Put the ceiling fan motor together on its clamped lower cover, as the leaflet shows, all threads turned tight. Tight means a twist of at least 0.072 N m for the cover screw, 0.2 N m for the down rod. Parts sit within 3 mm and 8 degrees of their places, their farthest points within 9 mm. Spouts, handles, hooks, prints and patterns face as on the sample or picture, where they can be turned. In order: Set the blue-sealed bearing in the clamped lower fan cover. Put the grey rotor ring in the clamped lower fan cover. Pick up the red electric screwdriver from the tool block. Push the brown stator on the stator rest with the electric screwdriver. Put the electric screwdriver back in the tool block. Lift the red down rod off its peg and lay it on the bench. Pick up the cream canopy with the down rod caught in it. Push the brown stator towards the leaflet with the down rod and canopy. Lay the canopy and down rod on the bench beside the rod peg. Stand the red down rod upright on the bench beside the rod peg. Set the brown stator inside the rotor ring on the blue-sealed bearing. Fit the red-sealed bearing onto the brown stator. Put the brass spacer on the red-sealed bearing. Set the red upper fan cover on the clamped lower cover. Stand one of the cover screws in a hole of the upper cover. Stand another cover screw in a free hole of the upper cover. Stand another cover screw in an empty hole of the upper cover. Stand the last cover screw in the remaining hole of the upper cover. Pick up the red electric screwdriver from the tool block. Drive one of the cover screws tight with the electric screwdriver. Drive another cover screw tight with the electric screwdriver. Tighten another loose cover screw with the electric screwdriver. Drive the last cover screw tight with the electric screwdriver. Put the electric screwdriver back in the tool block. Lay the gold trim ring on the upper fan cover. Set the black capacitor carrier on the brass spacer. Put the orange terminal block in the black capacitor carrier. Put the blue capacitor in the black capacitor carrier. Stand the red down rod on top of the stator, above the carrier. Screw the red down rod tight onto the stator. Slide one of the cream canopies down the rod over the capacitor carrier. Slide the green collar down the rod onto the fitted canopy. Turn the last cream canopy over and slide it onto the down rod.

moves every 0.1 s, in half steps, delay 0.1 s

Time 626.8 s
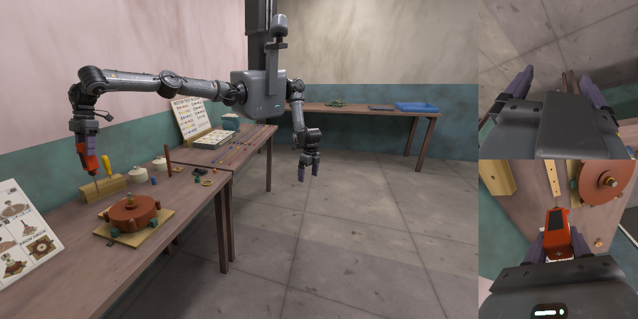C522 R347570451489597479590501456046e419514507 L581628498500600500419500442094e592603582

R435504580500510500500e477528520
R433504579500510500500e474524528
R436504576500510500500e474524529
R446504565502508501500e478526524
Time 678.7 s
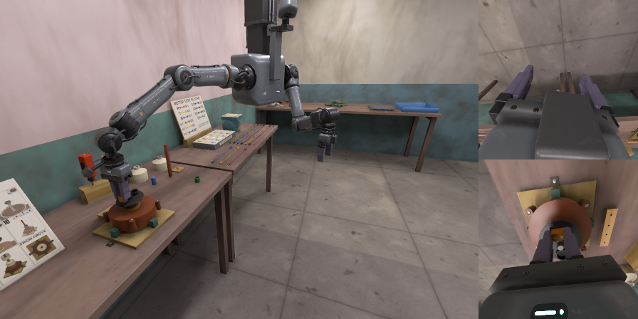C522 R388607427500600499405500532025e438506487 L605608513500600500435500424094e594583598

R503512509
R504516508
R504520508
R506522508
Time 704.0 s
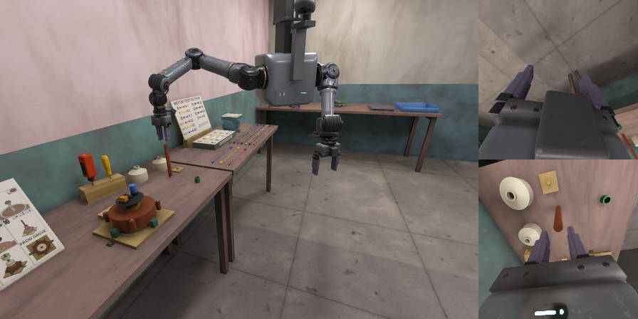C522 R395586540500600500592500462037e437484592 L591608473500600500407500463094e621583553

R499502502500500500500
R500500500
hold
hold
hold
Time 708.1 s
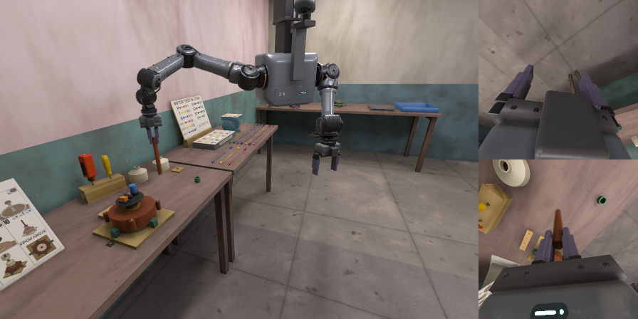C522 R394578505500600500592500539020e430482564 L591608473500600500407500463094e621583553

R497476442499464502500
R497474442499464502500
R497474442500464500500
R495474442500464500500e507494444
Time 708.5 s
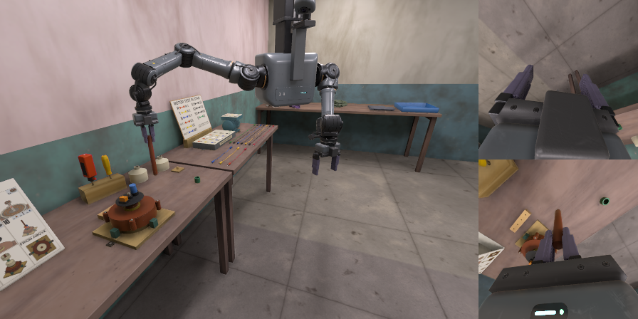C522 R393573492500600500578500563020e430481552 L591608473500600500407500463094e621583553

R497476442500464500500e512490443
R497476442500464500500e514490442
R497474442500466500500e519484439
R495474442500464500500e521486440
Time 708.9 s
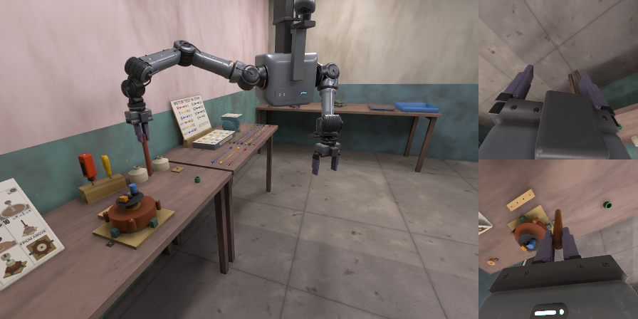C522 R392567479500600500558500582020e434479539 L591608473500600500407500463094e621583553

R495474442500464500500e523494436
R497474442500464500500e526494437
R497476442499464502500
R497476442499464502500
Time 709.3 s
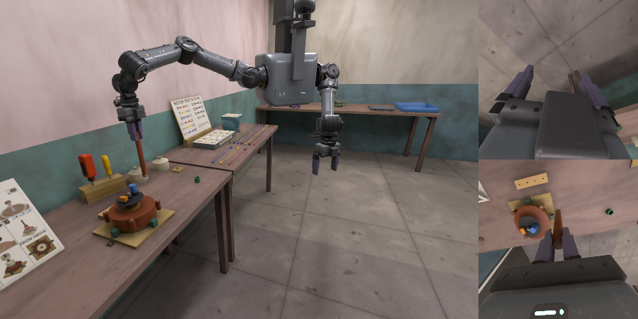C522 R392562466500600500532500595020e439477524 L591608473500600500407500463094e621583553

R497476444500464500500
R497474442500464500500
R495474442499466502500
R495476442499466502500
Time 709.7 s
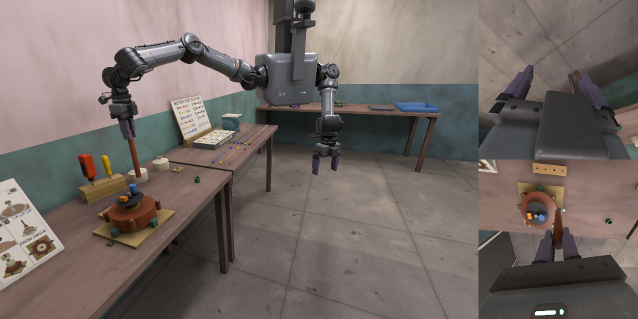C522 R391556454500600500505500600020e448478510 L591608473500600500407500463094e621583553

R497476444500464500500
R497474442500464500500
R495476442500464500500
R497490444497464501500
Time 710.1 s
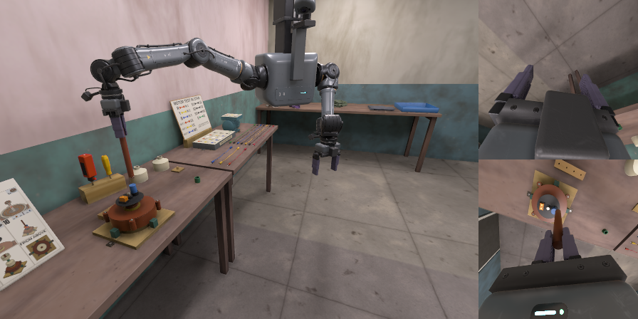C522 R391551441500600501477499597020e455486498 L591608473500600500407500463094e621583553

R496506453497464501500
R496530472500464500500e493534496
R497548491500468500500e489508507
R496538499498478499500
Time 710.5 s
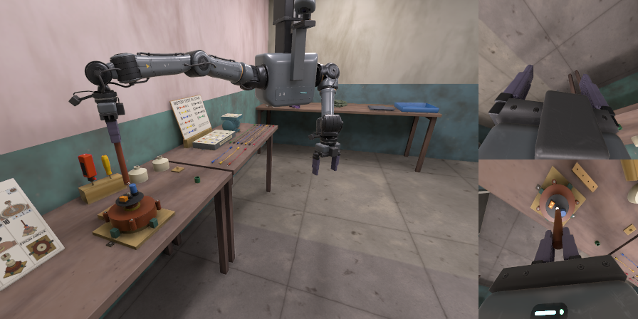C522 R391557434500600501452499588020e454493496 L591608473500600500407500463094e621583553

R498518499498490499500
R499508497
hold
R497500501500500500500
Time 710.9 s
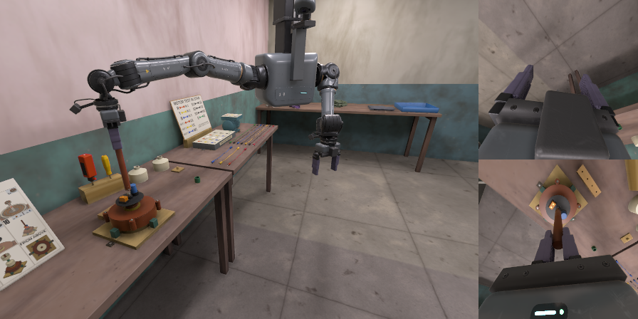C522 R390560434500600500448500585020e454494497 L591608473500600500407500463094e621583553

hold
hold
R500500500
hold
hold
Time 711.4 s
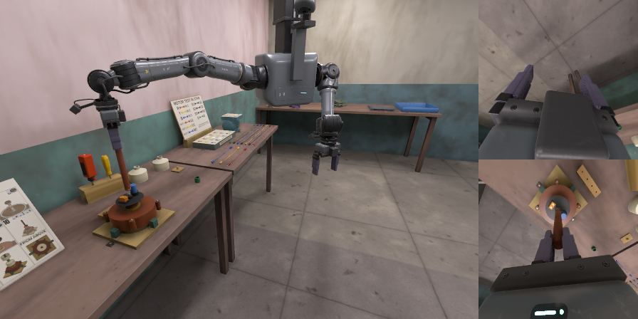C522 R390560434500600500448500585020e454494497 L591608473500600500407500463094e621583553

hold
R519506493503500511500
R537512489505500523500
R546512487508500528500
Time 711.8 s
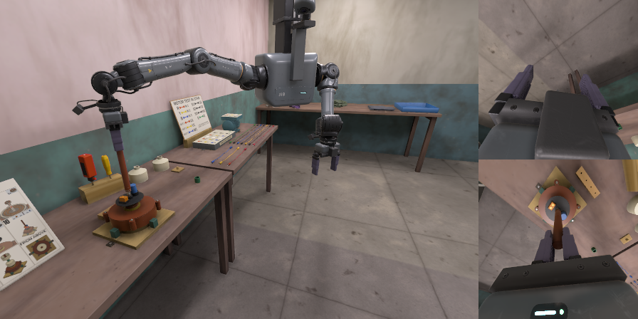C522 R394561433492600502448494585020e458486495 L591608473500600500407500463094e621583553

R540512492509500526500
R527510496505500516500
R511508497502500507500
R497506501
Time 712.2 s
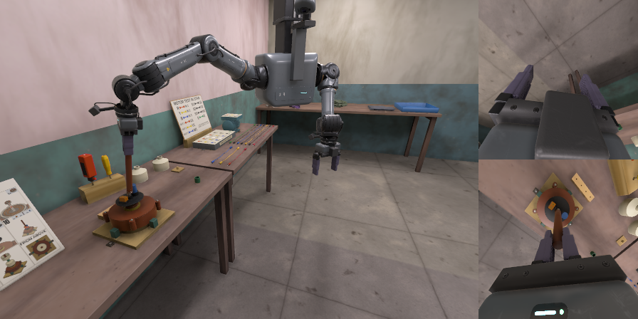C522 R400564432478597506450483585020e465480493 L591608473500600500407500463094e621583553

R487502502501500498500
R475500507498500487500
R463500511495500477500
R460504513492500472500
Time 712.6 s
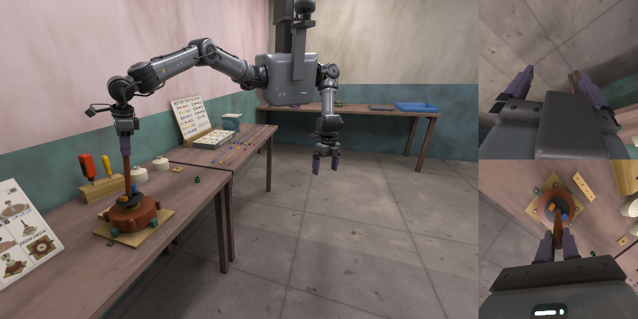C522 R395564433488599504448490585020e460485494 L591608473500600500407500463094e621583553

R465506510493500475500
R479504506496500486500
hold
R502504501500500500500
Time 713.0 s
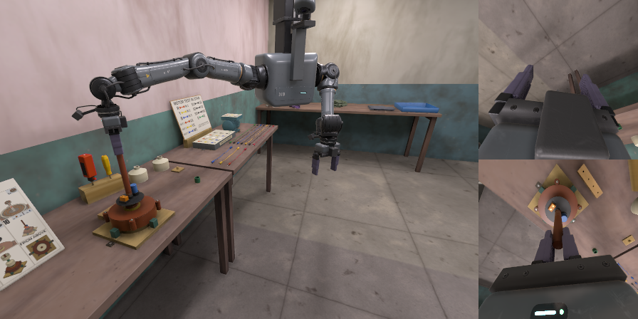C522 R390565434500600500448499585020e453495497 L591608473500600500407500463094e621583553

hold
hold
R500504500500544500500
R502504501500590500500e499506497
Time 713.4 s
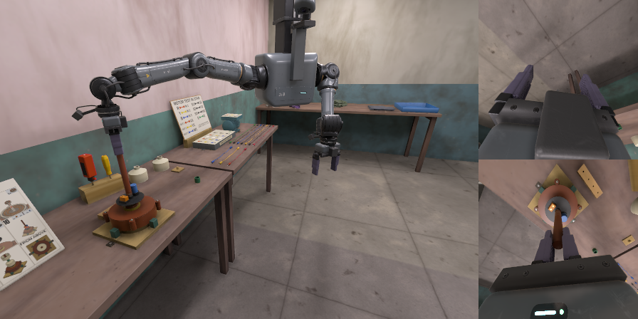C522 R390565434500600500459500591020e453496496 L591608473500600500407500463094e621583553

R502504501500604500500e499496502
R502504501500604500500e499496502
R500504500500606500500
R500504500500606500500e500504500
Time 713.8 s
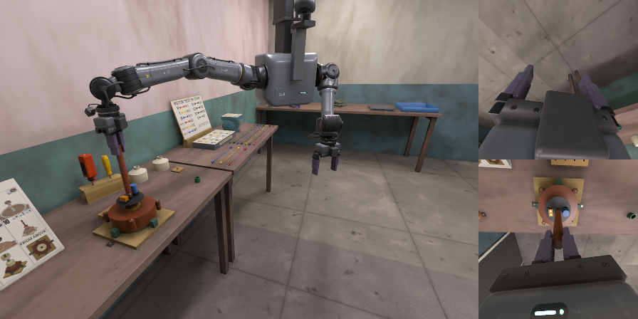C522 R390565434500600500536499593020e453497496 L591608473500600500407500463094e621583553

R502504501500606500500e499492504
R502504501500606500500
R502504501500604500500e500500500
R500504500500604500500e499494504
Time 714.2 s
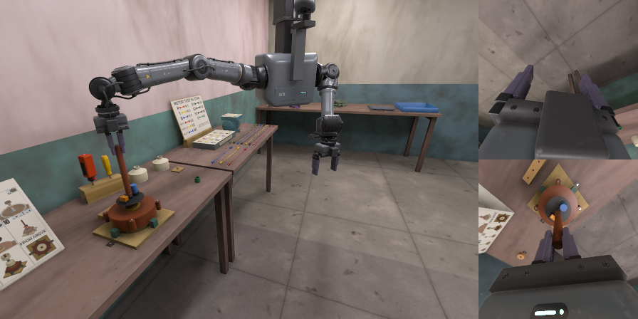C522 R390565434500600500592500539020e453496497 L591608473500600500407500463094e621583553

R500504500500606500500
R500504500500606500500e500502500
R500504500500606500500
R500504500500598500511
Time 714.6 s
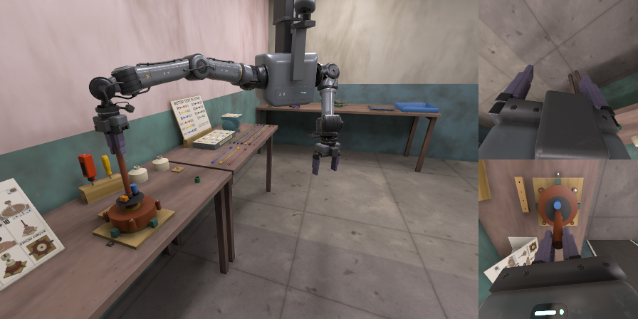C522 R390565434501600500592499461020e453497496 L591608473500600500407500463094e621583553

R502502501500560500500
R502502501500520500500
R500500500500504500500
R500500500
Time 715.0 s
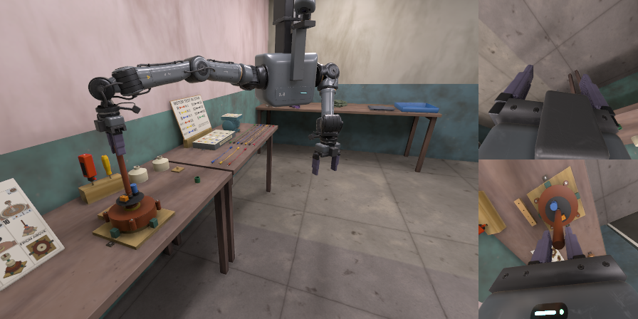C522 R390565434500600500578500438031e454499496 L591608473500600500407500463094e621583553

hold
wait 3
R500500500500456500500
R500500500500412500500
R500500500500398500500
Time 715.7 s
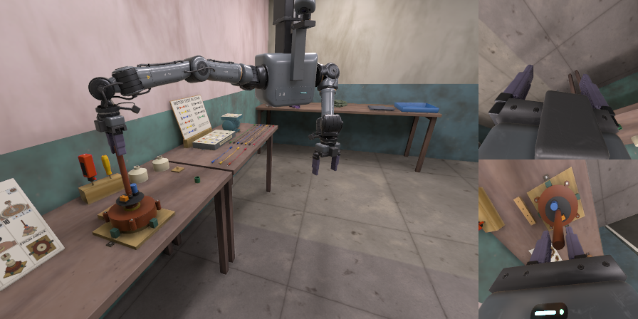C522 R390565434501600500590500457031e453497496 L591608473500600500407500463094e621583553

R500500500500398500500
R500500500500398500500
R500500500500398500500
R500500500500400500500
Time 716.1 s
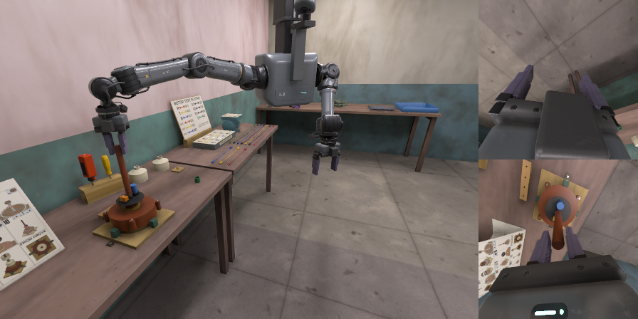C522 R390565434500600500594500534031e452494498 L591608473500600500407500463094e621583553

R500500500498400499500
R500500500498398499500
R500500500500398500500
R500500500500398500500e495510503
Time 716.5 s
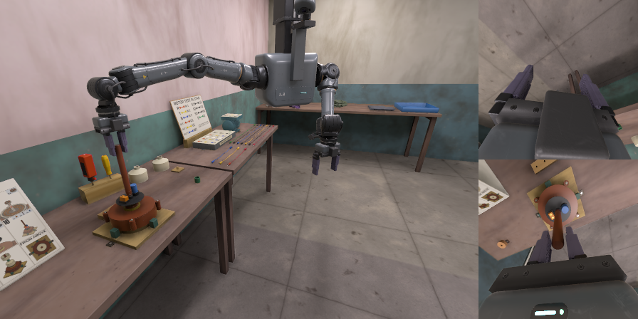C522 R390565434500600500543500590031e451496499 L591608473500600500407500463094e621583553

R500500500500400500500e497504501
R498500499500398500500e500502500
R497500501500398500500e499500502
R500500500500398500500e501496503
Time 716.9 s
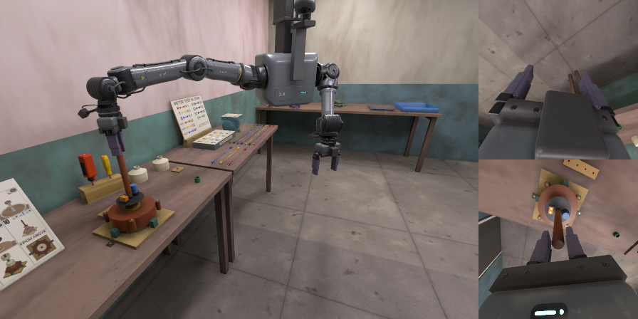C522 R390565434500600500467500595031e451496499 L591608473500600500407500463094e621583553

R500500500500398500500e501498498
R501500498500398500500e500502500
R500500500500398500500e499500502
R500500500500398500500e499500502
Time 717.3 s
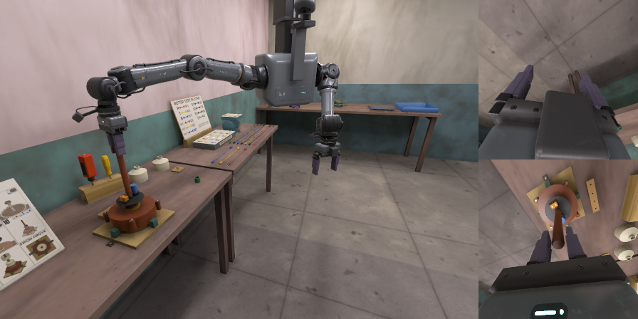C522 R390565434500600500410499544031e451496499 L591608473500600500407500463094e621583553

R500500500500398500500e500498500
R500500500500398500500e500498500
R500500500500398500500e500498500
R500500500501398498500e502498501
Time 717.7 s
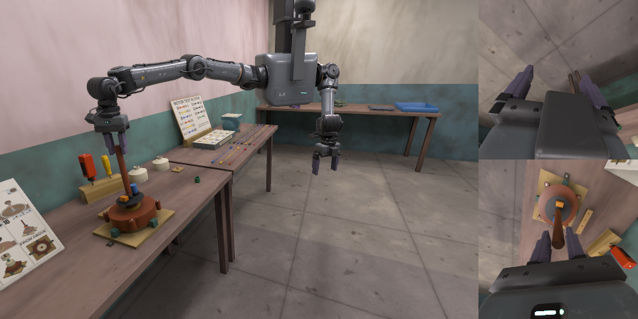C522 R390565434499600500405499468031e451496499 L591608473500600500407500463094e621583553

R500500500501398498500
R502500501500396500500e497504501
R499500502500398500500e502494501
R501498498500398500500
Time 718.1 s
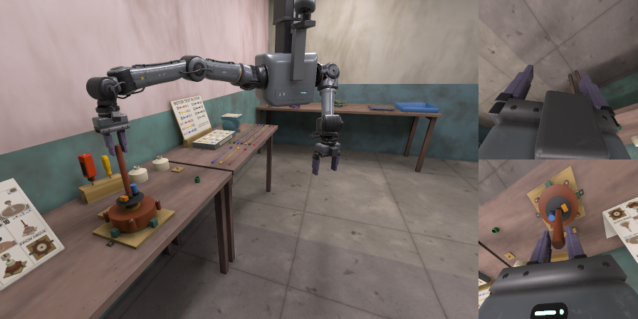C522 R390565434500600500455500411031e451496499 L591608473500600500407500463094e621583553

R501500498500398500469e500502500
R499502502500398500500e500498500
R500500500500404500500
R499500502500440500500
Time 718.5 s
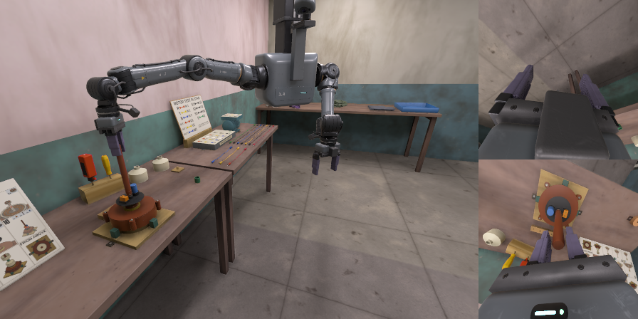C522 R390565434500600500530500405031e450498499 L591608473500600500407500463094e621583553

hold
hold
R500500500500500500500
hold
hold
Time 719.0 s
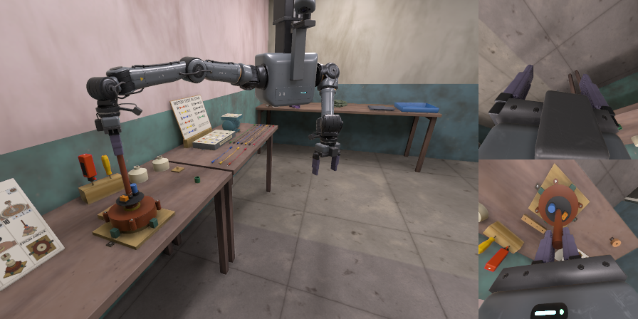C522 R390565434500600500547500412020e450498500 L591608473500600500407500463094e621583553

R500500500500544500500e509478497
R500502500500588500500
R500502500500602500500
R500502500498602499500
